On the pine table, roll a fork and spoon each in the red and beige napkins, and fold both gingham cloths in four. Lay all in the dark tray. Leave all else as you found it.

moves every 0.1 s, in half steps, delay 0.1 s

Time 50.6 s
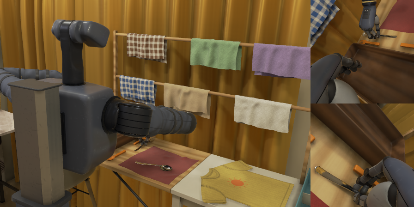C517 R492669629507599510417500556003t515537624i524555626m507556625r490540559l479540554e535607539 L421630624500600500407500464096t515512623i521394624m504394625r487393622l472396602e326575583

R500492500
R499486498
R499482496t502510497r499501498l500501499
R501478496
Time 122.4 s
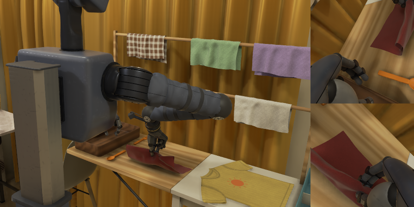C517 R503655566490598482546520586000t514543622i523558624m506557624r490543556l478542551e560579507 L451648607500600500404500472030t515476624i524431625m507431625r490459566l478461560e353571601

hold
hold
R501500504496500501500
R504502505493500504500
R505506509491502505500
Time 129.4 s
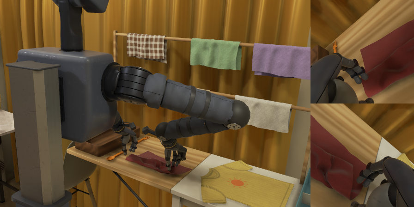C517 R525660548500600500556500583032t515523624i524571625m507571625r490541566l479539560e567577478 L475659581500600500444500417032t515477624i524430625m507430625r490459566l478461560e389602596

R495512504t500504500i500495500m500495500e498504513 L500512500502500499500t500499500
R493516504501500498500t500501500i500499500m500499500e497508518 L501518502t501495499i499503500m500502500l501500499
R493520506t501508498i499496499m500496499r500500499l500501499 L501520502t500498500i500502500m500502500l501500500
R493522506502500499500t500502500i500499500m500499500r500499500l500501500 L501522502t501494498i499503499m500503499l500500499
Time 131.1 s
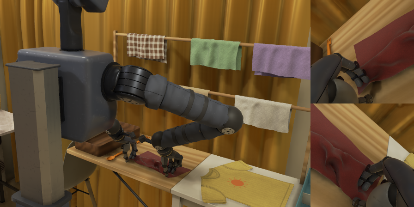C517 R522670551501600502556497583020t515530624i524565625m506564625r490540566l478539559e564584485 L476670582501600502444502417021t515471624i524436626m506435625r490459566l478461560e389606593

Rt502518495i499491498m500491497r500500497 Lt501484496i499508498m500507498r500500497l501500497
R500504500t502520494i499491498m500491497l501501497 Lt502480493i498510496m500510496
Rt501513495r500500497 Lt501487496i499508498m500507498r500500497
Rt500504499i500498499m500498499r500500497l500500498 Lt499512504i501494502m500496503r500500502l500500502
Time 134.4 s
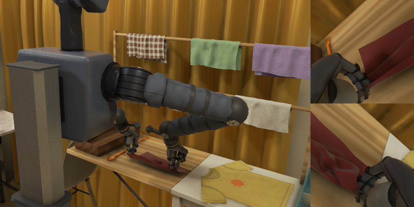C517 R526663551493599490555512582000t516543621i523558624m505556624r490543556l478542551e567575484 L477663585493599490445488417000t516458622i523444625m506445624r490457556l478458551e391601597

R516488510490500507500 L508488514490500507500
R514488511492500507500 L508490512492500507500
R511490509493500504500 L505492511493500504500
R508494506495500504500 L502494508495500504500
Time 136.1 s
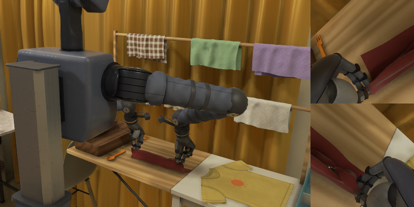C517 R533660558481594472552534578000t516543621i523558624m505556624r490543556l478542551e567570490 L482661592481594471448465422000t516458622i523444625m506445624r490457556l478458551e398596599

R514506519491500505500 L510508518492500507500
R511508515495500504500 L508508514493500504500
R510512514495500504500 L508512512495500504500e515494500
R510518512495500504500 L508516512497500503500
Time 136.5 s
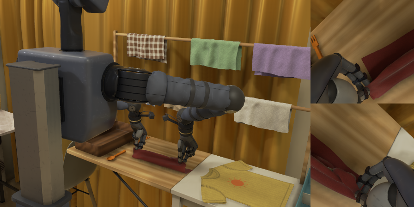C517 R536661562477591466550542576000t516543621i523558624m505556624r490543556l478542551e566569495 L484662596477591465450458425000t516458622i523444625m506444624r490457556l478458551e403596598

R510520512497500503500 L507516515497500503500
R508520512496500501500 L506516513497500503500
R507518508496500501500 L505514509497500503500
R506514505 L502512506
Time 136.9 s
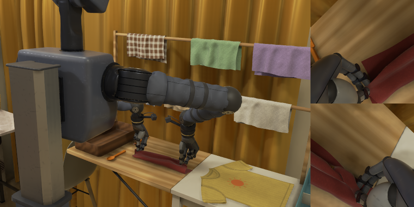C517 R537665565474589462549546574000t516543621i523558624m505556624r490543556l478542551e565571499 L486666598474589462451454426000t516458622i523444625m506444624r490457556l478458551e406596598

R502508501 L501508504t501485494
R502504499
L500500500500500500500
L498500501
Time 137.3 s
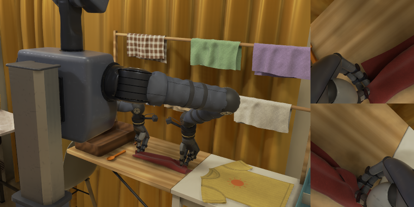C517 R538667566474589462549546574000t516543622i523558624m505556624r490543556l478542551e564572500 L487667599474588461451453427000t516457622i523444625m506444624r490457556l478458551e408596597

hold
hold
hold
hold
R501500498502500499500t501510496i499493498m500495498r500499501l500500501 L500500500504500499500t501487495i499507497m499507497
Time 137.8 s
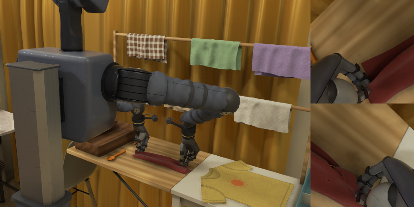C517 R538667566474589462549546574000t516543622i523558624m505556624r490543556l478542551e564572500 L487667599474588461451453427000t516457622i523444625m506444624r490457556l478458551e407596597

R501500498503500497500t499500500i500500499m501501500r500498504 L500500500505500496500t500499499i500500499m500499499r500501502l501502502
R501500498508500493500t499488502i501507501m501508501r500498507l501498505 L498500501508500493500t499512501i500492500m500491500r500502505l501503505
R501500498512502492500t499484503i501510501m501511501l501497507 L498500501512500492500t499516502i500489501m501489501r500502509l501502508
R498500499514500492500t499484502r500499504l501498506 L499500498514500492500t498517502m500490501
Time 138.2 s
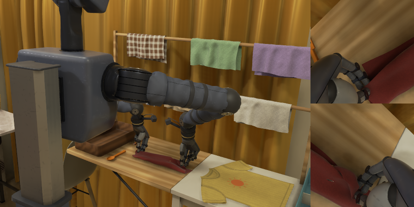C517 R539667566477591466551541576008t516538623i523561624m506560624r490541561l478541554e565572499 L487667600477591466449459424007t516462623i523440625m506440624r490459559l479461554e406597597

R498498501515500489500t499492502m500505501l500499504 L499500496514500490500t499509501
R500500500514500490500t500497500r500500502 L499500498514500490500t500503500i500499500r500500502
R498500499512500492500r500500502 L500498500514500492500
R498500499511500495500 L499498498510500493500
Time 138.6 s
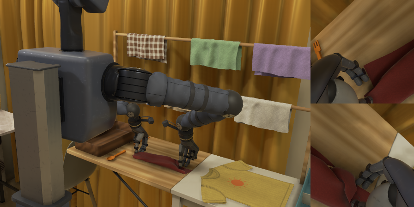C517 R539667566484596476553529579026t515526625i524568625m507568625r490541564l478539559e565573495 L487668600484596476447471420027t515474624i524433626m506432625r490460566l479461559e402598598

R500500500507500496500r500500502e501496498 L499500498507500496500
R500500500503500497500
hold
hold
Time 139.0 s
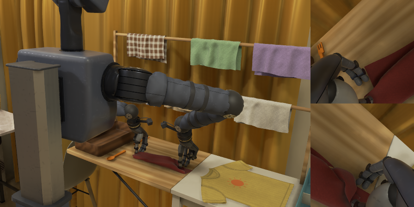C517 R539667566486597480554524581026t515526624i524568625m506568625r490541566l478539559e566573494 L487667600486597480446476419027t515474624i524433626m506432625r490460566l479461559e401598598

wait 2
R500494500 L501496502
R501490502502500499500 L501492502501500498500
R501482504 L499486504
R501476504503500497500 L499480504503500497500
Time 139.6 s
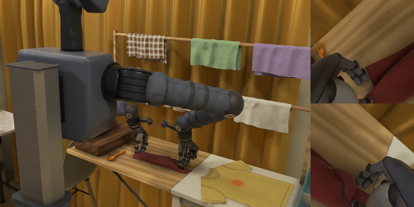C517 R539666566487597481554523581026t515526624i524568625m506568625r490541566l478539559e566573494 L487667600487597480446476419027t515474624i524433626m506432625r490460566l479461559e400598598

R501472504505500496500 L499476504505500496500
R503472503505500496500 L500476506506500498500
R502476501505500496500 L498476507506500498500e495484510
R500482500t500495500i500505500m500505500 L495478506503500497500
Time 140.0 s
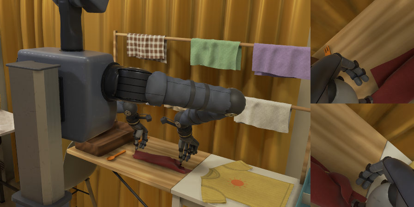C517 R539660567489598484555519582026t515526624i524568625m506568625r490541566l478539559e567571492 L487662601489598484446480418027t515474624i524433626m506432625r490460566l479461559e399596599

R494486502503500497500t500488500i500512500m500512500 L489480505503504497500
R490488503505500496500 L483480507505508496500
R483490505505500496500 L474480512505514496500
R477490507 L465482517505520496500
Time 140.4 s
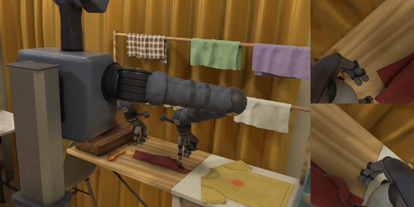C517 R539657568491599487555515582045t515517624i524577625m507577626r490541566l478539559e567570491 L485657603491599487443484419027t515474624i524433626m506432625r490460566l479461559e395594601

R471490509503500497500 L460484518505526494500
R467492510505500496500 L456484520505528494500
R466494510505500496500 L454484520505528494500
R464494511506500498500e493504525 L454484520503528495500e437468506
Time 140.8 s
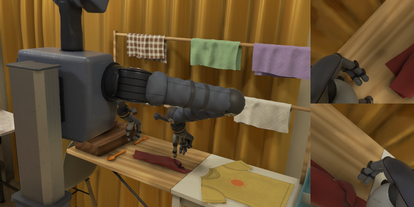C517 R533655570494599491556511582050t515514624i524579625m507580626r490541566l478539559e566571494 L476653607493599493428490431027t515474624i524433626m506432625r490460566l479461559e382590603

R464496511506500498500 L457486517503528495500
R468498512503500497500 L463488515503526495500
R466500512503500497500 L466490510503522495500
R464504513505500496500 L467492508501520498500
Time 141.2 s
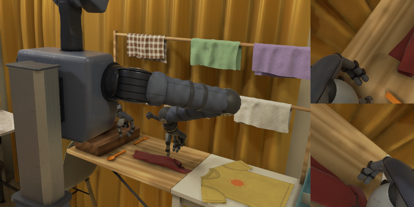C517 R525654573496600494556507583050t515514624i524579625m507580626r490541566l478539559e564573499 L467650611495600497415495447027t515474624i524433626m506432625r490460566l479461559e369584604

R464506513505500496500 L468494505501522498500
R463506515505500496500 L468492505501522496500
R463508515 L470494503501520496500
R467508514503500497500e483512532 L473494502501516498500
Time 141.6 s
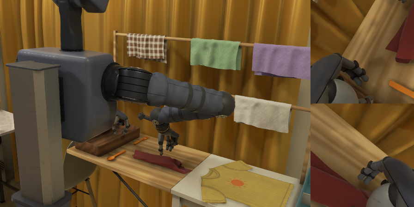C517 R517655576498600498556502583050t515514624i524579625m507580626r490541566l478539559e561577506 L460649613498600499407498462027t515474624i524433626m506432625r490460566l479461559e360579603

R476504511 L481496499499512498500
R485502507502500499500 L487498500499508498500
R492502502502500499500
hold
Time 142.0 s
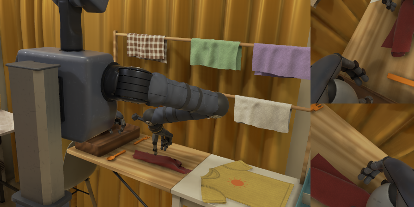C517 R512656578500600500556500583050t515514624i524579625m507580626r490541566l478539559e558580511 L455648613500600500404500471027t515474624i524433626m506432625r490460566l479461559e356577601

hold
hold
R500504500500498500500t500502500m500499500
R499510498t500506500i500497500m500497499r500500499
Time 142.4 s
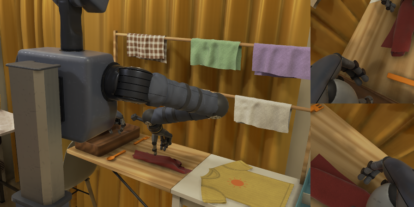C517 R511656579500600500556500583050t515514624i524579625m507580626r490541566l478539559e558580511 L455648613500600500404500472027t515474624i524433626m506432625r490460566l479461559e355577601

R499514498500496500500t500501500i500499500m500499500r500499500
R498518499500494500500i500499500m500499500
R497524497502494499500
R496528495502492499500
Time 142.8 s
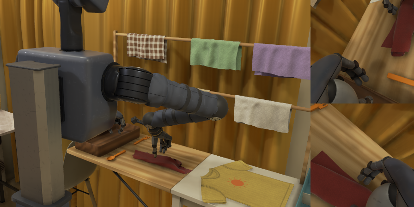C517 R511660578500600500553499585047t515516624i524578625m507578625r490540566l478539559e558581511 L455648613500600500404500471027t515474624i524433626m506432625r490460566l479461559e355577601

R497528497502492499500
R499526496502494499500e496506501
R497524497500494500500e497504503
R498520499500494500500
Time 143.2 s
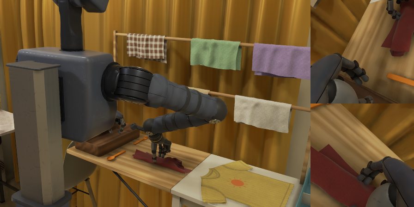C517 R510666577501600502548498588047t515516624i524578625m507578625r490540566l478539559e557584510 L455648613500600500404500472027t515474624i524433626m506432625r490460566l479461559e355577601

R497516497500496500500
R499510498502496499500
hold
R499502498500500500500
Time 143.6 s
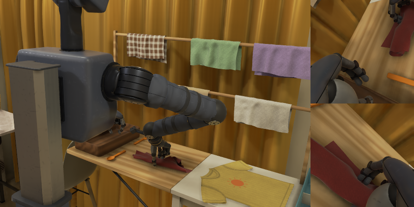C517 R510669577501600502545498589047t515516624i524578625m507578625r490540566l478539559e556585510 L455648613500600500404500472027t515474624i524433626m506432625r490460566l479461559e355577601

hold
R500500500
hold
Rt500504500i500496500m500496500
Rt500503500i500498500m500498500
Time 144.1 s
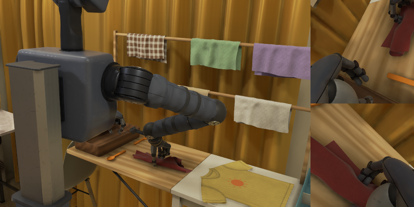C517 R510669577501600502545498589047t515516624i524578625m507578625r490540566l478539559e556585510 L455648613500600500404500472027t515474624i524433626m506432625r490460566l479461559e355577601

Rt500509499i500496499m500496499r500501498l501501499
Rt500500501i500499500m500499500r500501500l501500500
Rt500506500i500496500m500496500r500500499
Rt501511498i499493499m500493498r500500497l500500498
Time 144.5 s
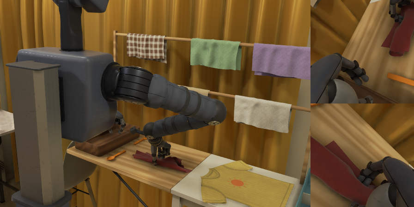C517 R510669577501600502545498589039t515521624i524575625m507574625r490541565l479539559e556585510 L455648613500600500404500471027t515474624i524433626m506432625r490460566l479461559e355577601

Rt501517496i499491498m499490497
Rt501514497i499491499m499491498l501500497
Rt500509498m500494499r500500497l501501498
Rt500505499i500495500m500495500l501501498
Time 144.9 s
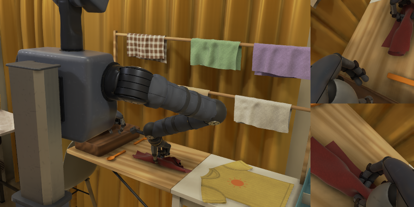C517 R510669577501600502545498589014t516536621i523565624m506565623r491540562l479539556e556585510 L455648613500600500404500471027t515474624i524433626m506432625r490460566l479461559e355577601

Rt500506498i500495499m500495499r499500497l500500498
Rt500506499i500495499m500495500r499500497l500500498
Rt500506499i500495499m500495499l500500498
Rm500495499r500501498l500501498
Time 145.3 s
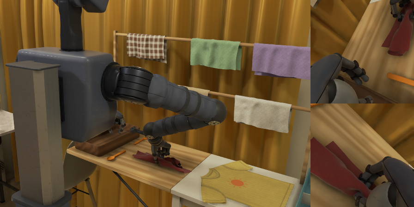C517 R510669577501600502545498589008t516539621i523561624m506562624r490540559l479540554e556585510 L455648613500600500404500471027t515474624i524433626m506432625r490460566l479461559e355577601

Rt501506498i500495499m500494498r500501498l500501498
Rt501507498
Ri499495499r500501499l500501499
Rm499495499
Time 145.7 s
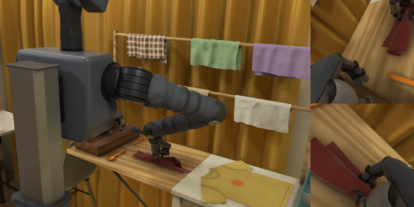C517 R510669577501600502545498589005t516539621i523560624m506560623r490541557l478541552e556585510 L455648613500600500404500471027t515474624i524433626m506432625r490460566l479461559e355577601

Rt500507498i499495499m499494499r500502499
Rt500508498
Ri500494499m500494498
hold
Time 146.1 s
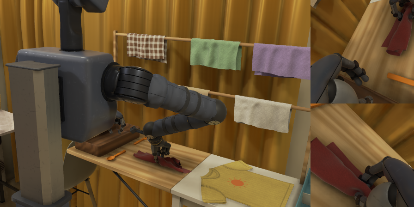C517 R510669577501600502545497589004t516540622i523559624m506559624r490543556l478542551e556585510 L455648613500600500404500471027t515474624i524433626m506432625r490460566l479461559e355577601

Rt501509497i499494498m500493497
Ri499494498
R499504498t501510497
R499502498496500501500
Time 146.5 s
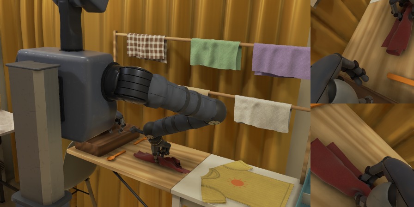C517 R510669577501600502545497589004t516540622i523558624m506559624r490543556l478542551e557585510 L455648613500600500404500471027t515474624i524433626m506432625r490460566l479461559e355577601

R500498500495500504500i499494498
R500494500495502504500m500493498
R500490500493502504500i499493498
R499486502493500504500t501509497
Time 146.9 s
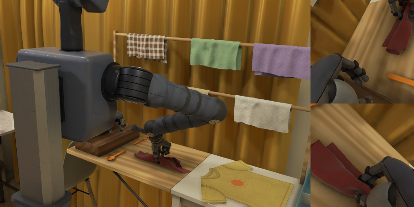C517 R510668577499600499546502589001t516541622i523557624m506557624r490543556l478542551e557584510 L455648613500600500404500472027t515474624i524433626m506432625r490460566l479461559e355577601

R499484502491500505500m499494498
R499484502489502505500t501510496i499494498
R501486502489502505500
R501488504487502506500i499494498
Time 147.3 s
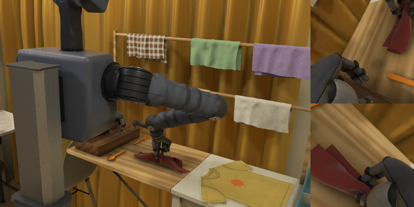C517 R510665577495600492547510588000t515541622i523556624m506556624r490543556l478542551e557581511 L455648613500600500404500472027t515474624i524433626m506432625r490460566l479461559e355577601

R502488506484502509500m500494497
R502488506480502510500e498476520
R502488506476502511500
R502490506477502513500
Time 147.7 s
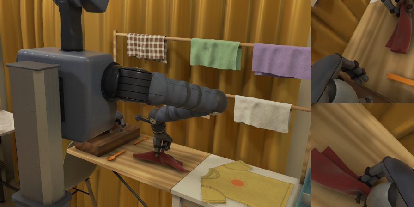C517 R510662578488597478547525585000t515541622i523556624m506555624r490543556l478542551e557577514 L455648613500600500404500472027t515474624i524433626m506432625r490460566l479461559e355577601

R502490508479502513500
R502490506480502510500
R501492504484502509500
R501496504488500508500
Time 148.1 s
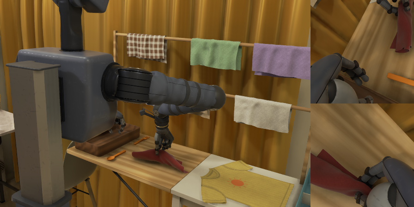C517 R510660579479591463545542579000t515541622i523556624m506555624r490543556l478542551e556574518 L455648613500600500404500471027t515474624i524433626m506432625r490460566l479461559e355577601

R501496502493500504500
hold
hold
R500500500
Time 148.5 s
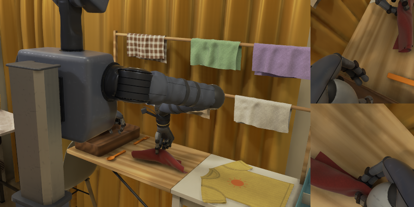C517 R510659579476588459544547577000t515541622i523556624m506555624r490543556l478542551e556574519 L455648613500600500404500471027t515474624i524433626m506432625r490460566l479461559e355577601

hold
hold
R500500500498500501500
R500498500495502504500
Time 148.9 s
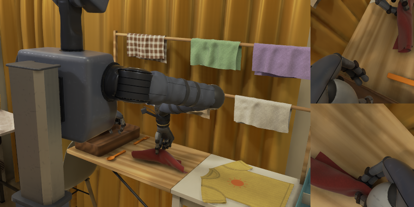C517 R510659579476588459544547577000t515541622i523556624m506555624r490543556l478542551e555574519 L455648613500600500404500471027t515474624i524433626m506432625r490460566l479461559e355577601

R501496502491504505500
R501496504488504508500
R503496503482504510500
R501498504481504512500
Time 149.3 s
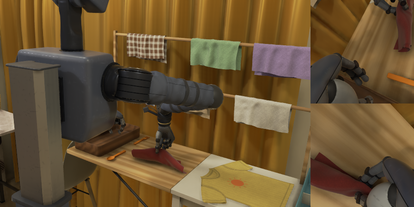C517 R510658579471584453543555571000t515541622i523556624m506555624r490543556l478542551e555574520 L455648613500600500404500471027t515474624i524433626m506432625r490460566l479461559e355577601

R502496506481506512500
R502496506481506512500e486504517
R501498504483506512500
R501498504485504511500
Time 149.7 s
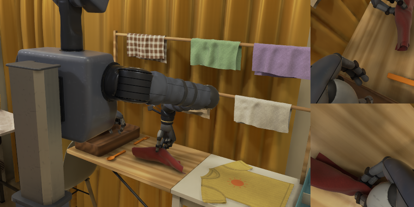C517 R510658580462572443540569560000t515541622i523556624m506555624r490543556l478542551e552576524 L455648613500600500404500471027t515474624i524433626m506432625r490460566l479461559e355577601

R502500506486504510500
R504504507486504508500
R504508507488504508500
R505508509488504508500
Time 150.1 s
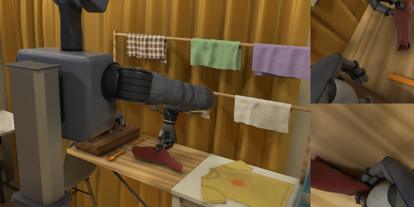C517 R510658581454563437536578551000t515541622i523556624m506555624r490543556l478542551e548578527 L455648613500600500404500471027t515474624i524433626m506432625r490460566l479461559e355577601

R505510509490504507500t501511496
R507512508492504507500
R507512508493504506500
R505510509495502504500
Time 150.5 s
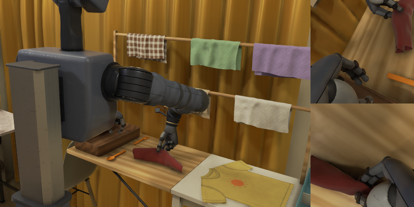C517 R511660583449555434533584544000t515541622i523556624m506555624r490543556l478542551e544581530 L455648613500600500404500471027t515474624i524433626m506432625r490460566l479461559e355577601

R504510507
R504512505502500499500
R504514505503500497500
R506514505503500497500
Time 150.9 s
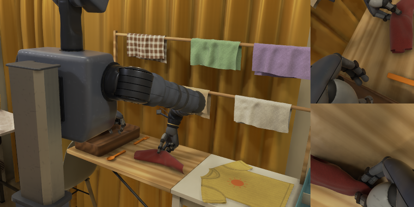C517 R512662584448554434533584543000t515541622i523556624m506555624r490543556l478542551e541584532 L455648613500600500404500472027t515474624i524433626m506432625r490460566l479461559e355577601

R504514505503500497500
R502512506503500497500
R503510503503500497500
R502506501
